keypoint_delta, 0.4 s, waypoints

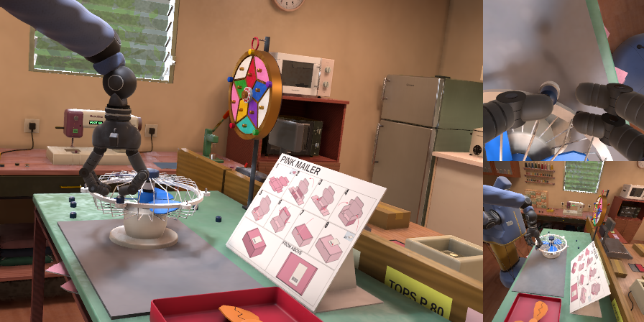R -273 312 1231, 1 100 0, -100 1 -8, 19, tips 0 -21 160, 15 20 160, -15 20 160. Base. Camera 1333, 2 16 99, 99 -10 0

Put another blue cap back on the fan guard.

R517487506503500500494500499t500500499i500500500m500499500 B500500500
